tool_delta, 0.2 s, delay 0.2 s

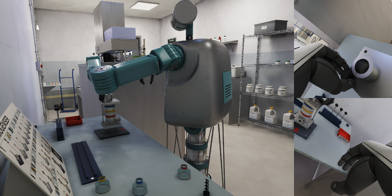R -3 135 1394, 0 100 0, -98 0 -18, 38, tips 14 20 124, 24 73 125, 7 73 125. L -267 186 1094, 0 100 -1, 13 -1 -99, 21, tips 16 -30 124, 23 -66 125, 6 -65 124. Base. Camera 393, -1 18 98, 100 3 0

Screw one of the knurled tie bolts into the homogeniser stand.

R500500500t500500500m500500500 L500499499501501463481t502475491i499512497m500511496 B500500500
